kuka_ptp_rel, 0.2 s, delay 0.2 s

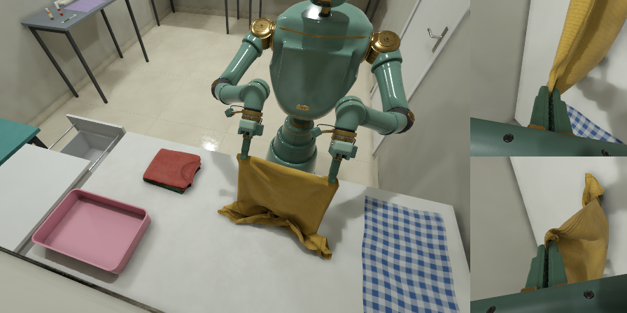R joints 66 22 -45 96 68 -115 -8, 625 -146 328, 66 2 -75, -75 0 -66, 3. L joints 68 21 -49 94 68 -115 -6, 628 140 324, 66 1 -75, -75 0 -66, 3. Torso joints 387. Base. Camera 1112 9 964, -58 -23 -78, -32 95 -3

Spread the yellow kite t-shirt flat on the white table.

R: PTP_REL {A1 3.25, A2 -0.98, A3 0.60, A4 -2.53, A5 -2.83, A6 3.27, A7 -2.89}
R: GRIP(1.0)
L: PTP_REL {A1 3.21, A2 -1.06, A3 0.52, A4 -2.90, A5 -2.93, A6 3.35, A7 -3.08}
L: GRIP(2.6)
